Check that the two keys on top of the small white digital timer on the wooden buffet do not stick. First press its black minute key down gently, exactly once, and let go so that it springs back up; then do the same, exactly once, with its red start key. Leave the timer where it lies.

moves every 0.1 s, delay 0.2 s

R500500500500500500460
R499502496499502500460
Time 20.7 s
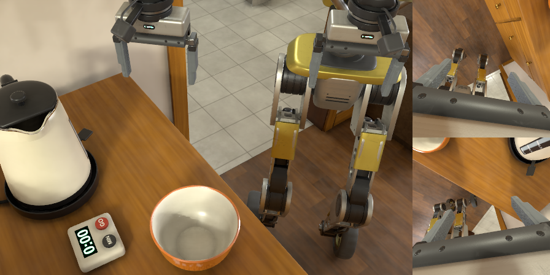C545 R477616403500600500402500519110e464557473 L559613391500600500402500519110e630564379

R496504490498505500460
R493507482496509500500
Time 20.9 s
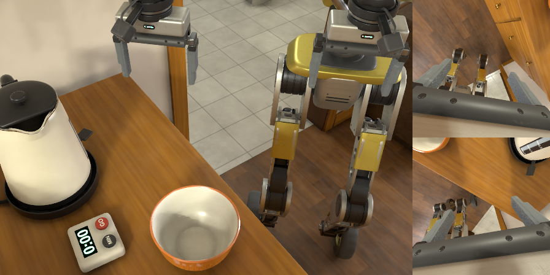C545 R477616402500600499402500520110e464557473 L559613391500600500402500519110e630564379

R491510475494512500500
R490512471493514500500
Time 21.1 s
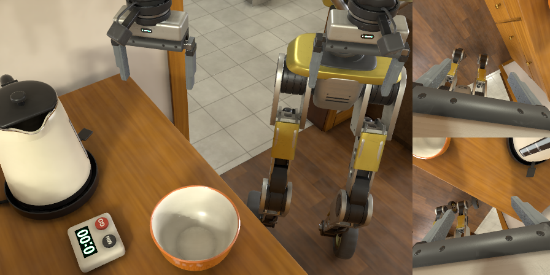C545 R476617398500600497404501526110e465556471 L559613391500600500402500519110e630564380

R489513468492516500460
R488514467492517500460
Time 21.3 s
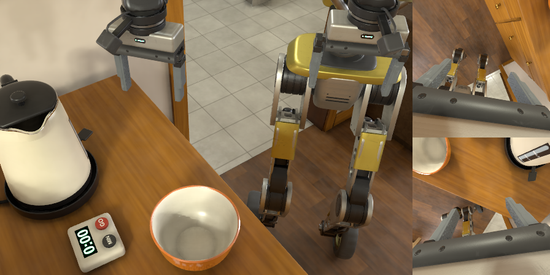C545 R474620392499600492407502536070e465555467 L559613391500600500402500519110e630564380

R487515467492517500460
R488515467491517500470
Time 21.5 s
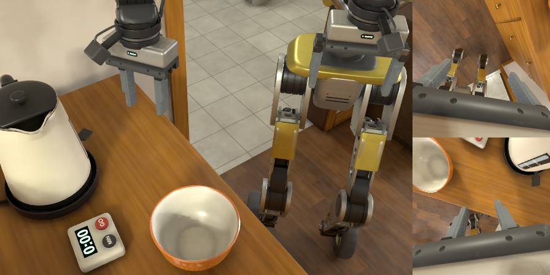C545 R471623385498599487412504547030e466555463 L559613391500600500402500519110e630564380

R488515467491516500500
R487516467491516500500
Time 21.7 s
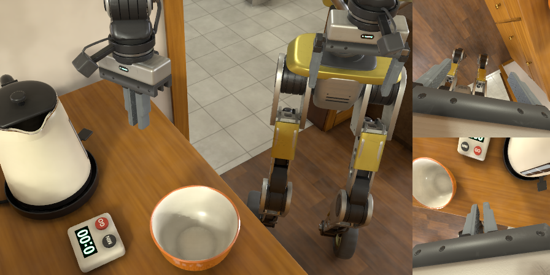C545 R468626378496598481419508558000e466555458 L559613391500600500402500519110e630564380

R487516467491517500500
R487517468492517500500
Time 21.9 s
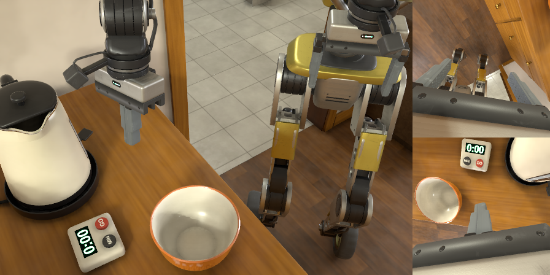C545 R465630371494597476426511566000e467555453 L559613391500600500402500519110e630564380

R488517469492517500500
R488518469491517499500
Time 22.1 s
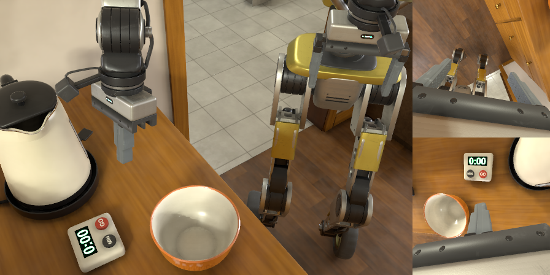C545 R463634364490595472435515575000e469556447 L559613391500600500402500519110e630564380

R488519470491517500500
R488519472492516500500
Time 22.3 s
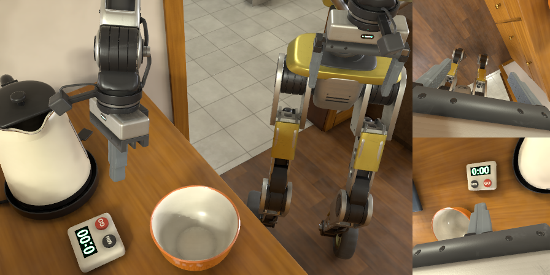C545 R460637357487594467445521581000e470557441 L559613391500600500402500519110e630564380

R490518475493515500500
R492516480494512500500
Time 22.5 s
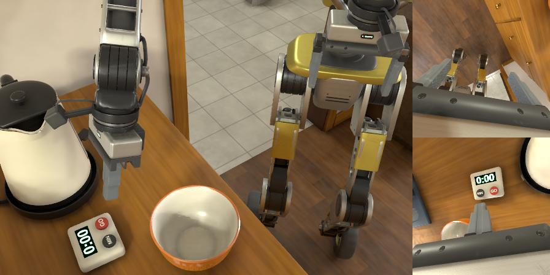C545 R457642351483592464455525586000e472559435 L559613391500600500402500519110e630564380

R493514485495510500500
R495511489496508500500
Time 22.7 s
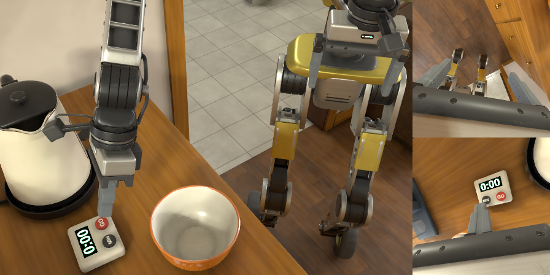C545 R456645347479590462464529589000e474561431 L559613391500600500402500519110e630564380

R497508492497505500500
R498504496498503500500
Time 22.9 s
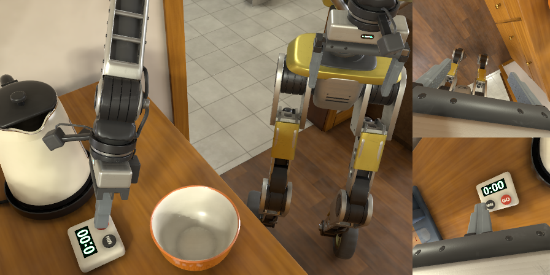C545 R455648344477589461469532590000e476563428 L559613391500600500402500519110e630564380

hold
R500500500
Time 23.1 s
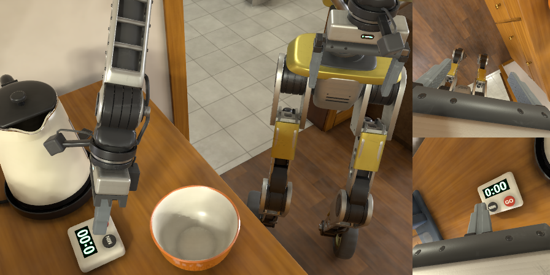C545 R454649343476589460472533590000e476564427 L559613391500600500402500519110e630564379

hold
hold
R500505500
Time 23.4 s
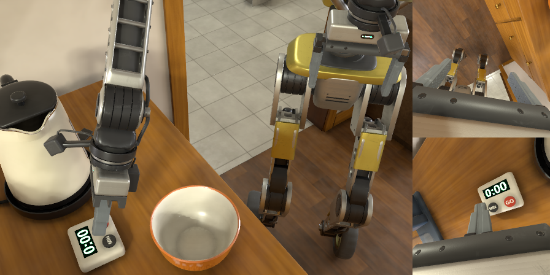C545 R454649343476588460472533590000e476564426 L559613391500600500402500519110e630564379

R500511501
R500516501
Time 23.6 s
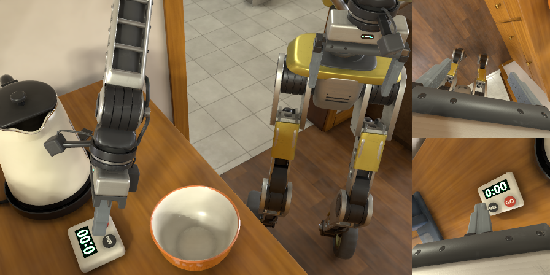C545 R454650343476588460472533590000e476564426 L559613391500600500402500519110e630564379

R501517501
R501514501e498509498
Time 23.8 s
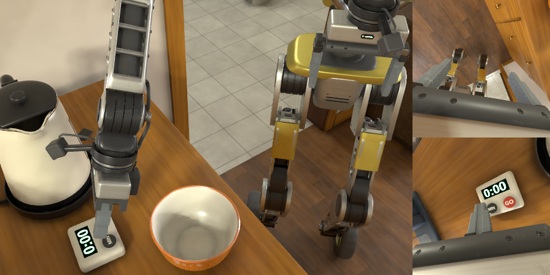C545 R454653343476588460472533590000e477565425 L559613391500600500402500519110e630564379

R500511501e496509500
R499507501e497506500
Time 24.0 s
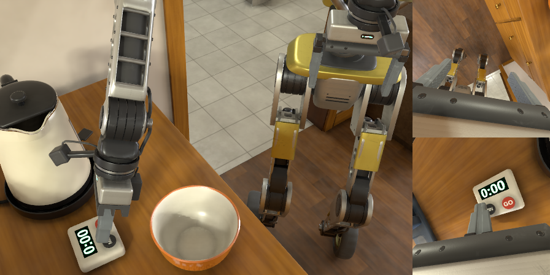C545 R454656343476588460472533590000e476567425 L559613391500600500402500519110e630564380

R500504500e499503499
R500503500
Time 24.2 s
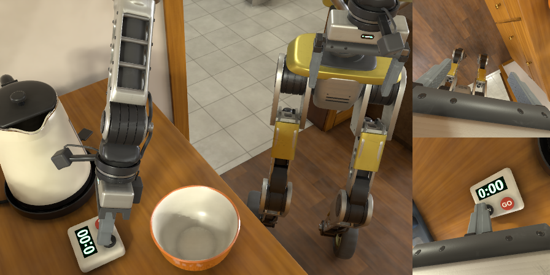C545 R454658344476588460472533590000e476569425 L559613391500600500402500519110e630564379

R500503500
R500504500
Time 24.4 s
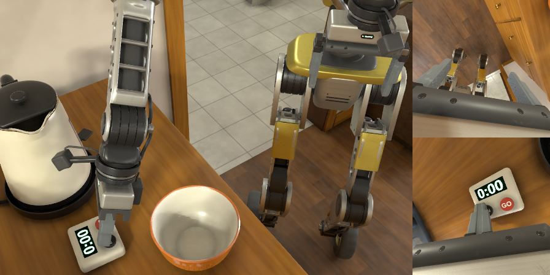C545 R454659344476588460472533590000e476569424 L559613391500600500402500519110e630564379

R500504500
hold
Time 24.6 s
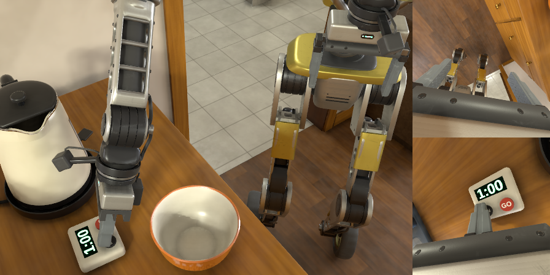C545 R454659344476588460472533590000e476569424 L559613391500600500402500519110e630564379

R500503500
hold
hold
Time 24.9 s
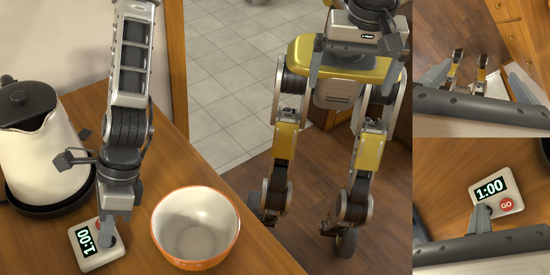C545 R454659344476588460472533590000e476569424 L559613391500600500402500519110e630564379

R500497500
R500491501
R497487505
R494487509
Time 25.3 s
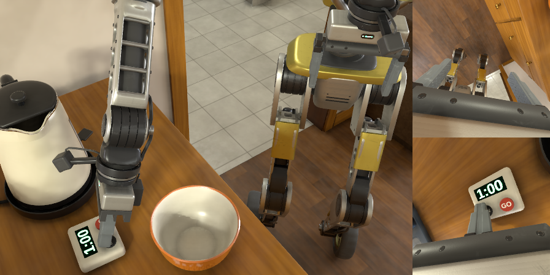C545 R454658344476588460472533590000e476568425 L559613391500600500402500519110e630564379

R492493515
R491499518
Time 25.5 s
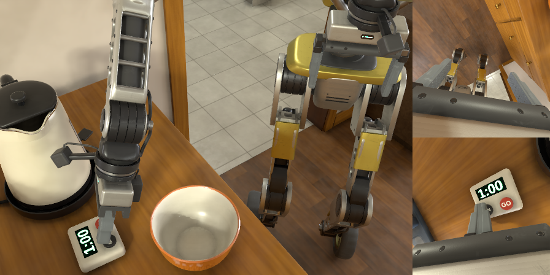C545 R453655345476588460472533590000e474566427 L559613391500600500402500519110e630564379

R491504516
R494508510
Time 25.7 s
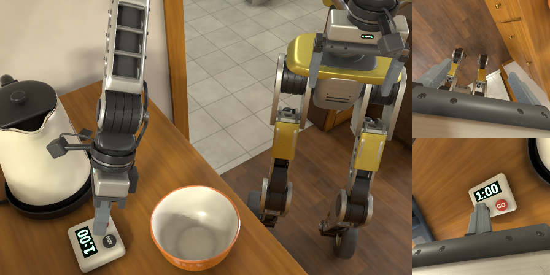C545 R452654349476588460472533590000e473565431 L559613391500600500402500519110e630564379

R497509505
R500508502
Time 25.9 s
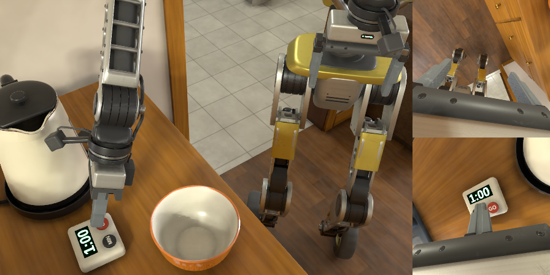C545 R450655352476588460472533590000e472565432 L559613391500600500402500519110e630564379

R500505500
R500504499
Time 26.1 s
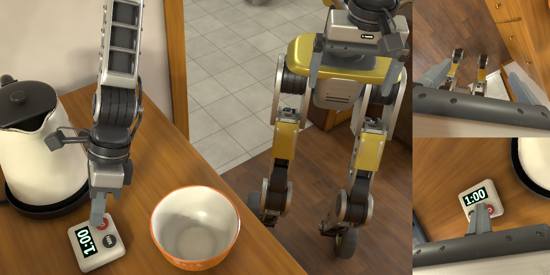C545 R449657353476588460472533590000e472566432 L559613391500600500402500519110e630564379

R500503499
R500504500
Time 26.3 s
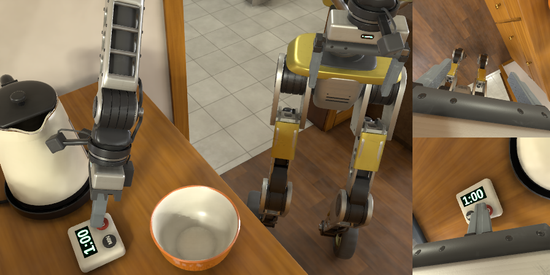C545 R449658353476588460472533590000e472566431 L559613391500600500402500519110e630564379

R500504500
R500504500
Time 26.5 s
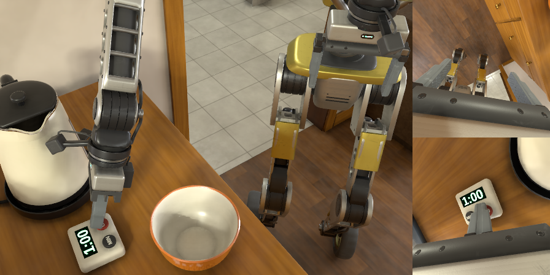C545 R449659352476588460472533590000e472567431 L559613391500600500402500519110e630564379

hold
hold
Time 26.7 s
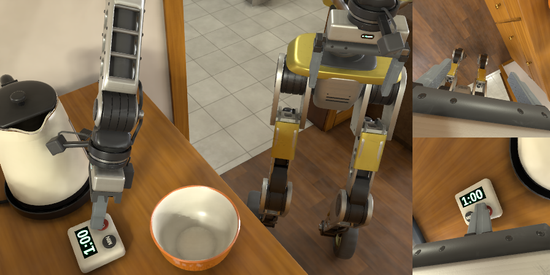C545 R449659352476588460472533590000e472567431 L559613391500600500402500519110e630564379

R500497500
R501489501
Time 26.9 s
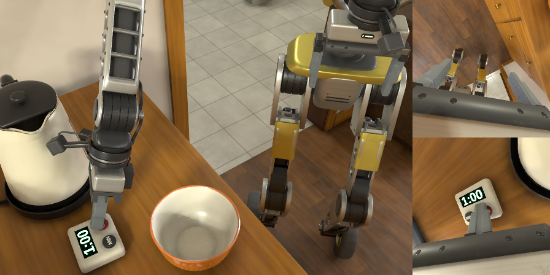C545 R449659352476588460472533590000e472567431 L559613391500600500402500519110e630564379

R502480503
R503473505500500500540
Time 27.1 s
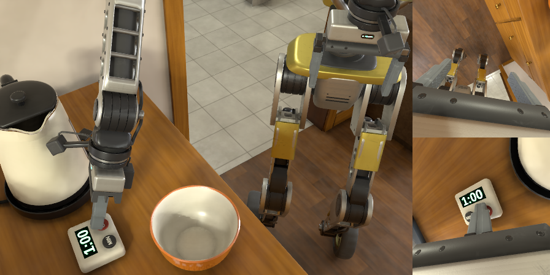C545 R449658352476588460472533590000e472566432 L559613391500600500402500519110e630564379

R506466512500500500540
R510462518500500500540
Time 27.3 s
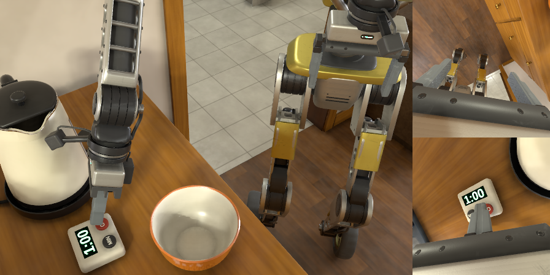C545 R450653353476588460472533590000e471562435 L559613391500600500402500519110e630564379

R514461522500500500540
R515464524500500500540
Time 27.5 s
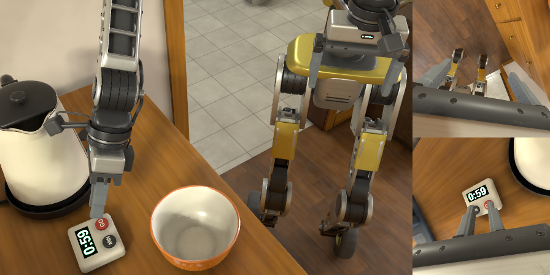C545 R452646356476588460472533590049e471557441 L559613391500600500402500519110e630564379

R513471522500500500533
R510479518
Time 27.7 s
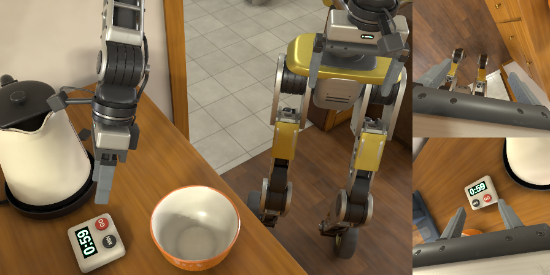C545 R455637361476588459471533590089e471551448 L559613391500600500402500519110e630564379

R506489511
hold
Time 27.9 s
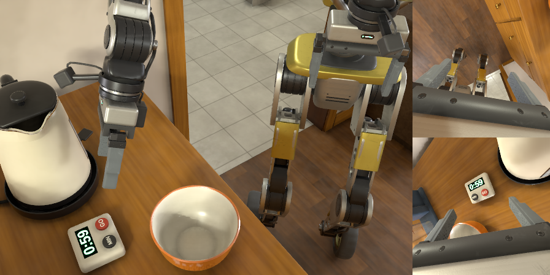C545 R458631366476588459471534590110e471549453 L559613391500600500402500519110e630564379

hold
hold
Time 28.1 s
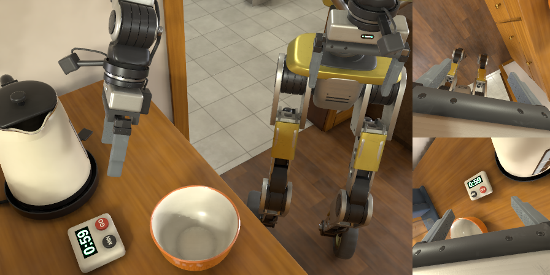C545 R459630368476588459471534590110e471548454 L559613391500600500402500519110e630564379

hold
hold
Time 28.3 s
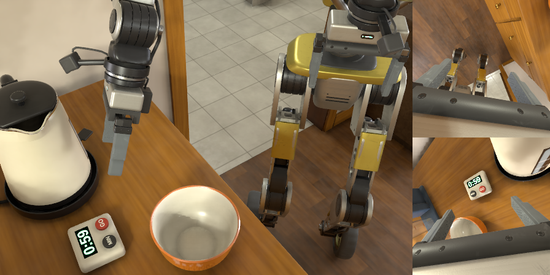C545 R459630368476588460472533590110e471548454 L559613391500600500402500519110e630564379

hold
hold
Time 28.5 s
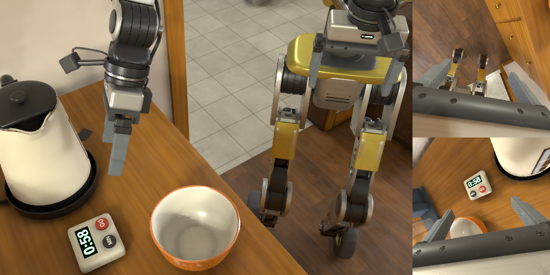C545 R459630368476588460472533590110e471548454 L559613391500600500402500519110e630564379

hold
hold
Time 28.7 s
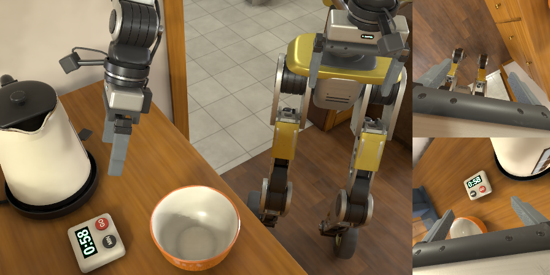C545 R459630368476588460472533590110e471548454 L559613391500600500402500519110e630564379

hold
hold
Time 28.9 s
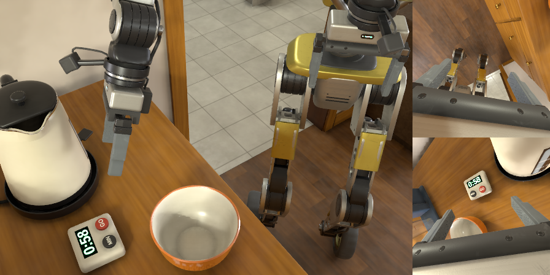C545 R459630368476588460472533590110e471548454 L559613391500600500402500519110e630564379

hold
hold
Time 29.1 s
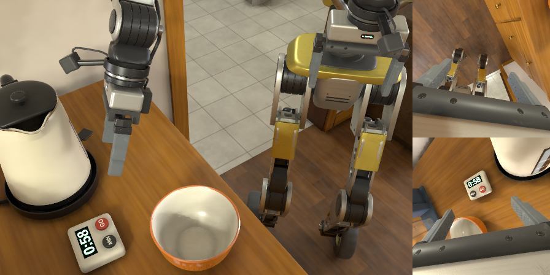C545 R459630368476588460472533590110e471548454 L559613391500600500402500519110e630564379

hold
hold
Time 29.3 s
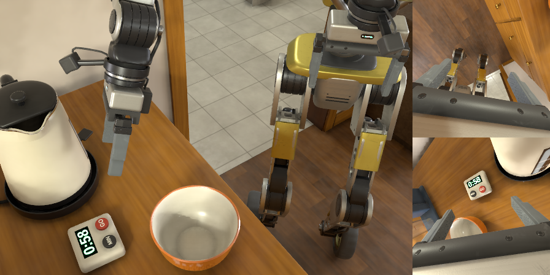C545 R459630368476588460472533590110e471548454 L559613391500600500402500519110e630564379

hold
hold
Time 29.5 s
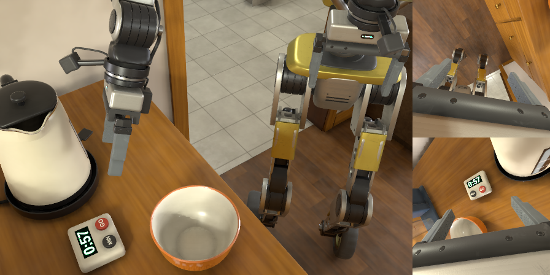C545 R459630368476588460472533590110e471548454 L559613391500600500402500519110e630564379

done
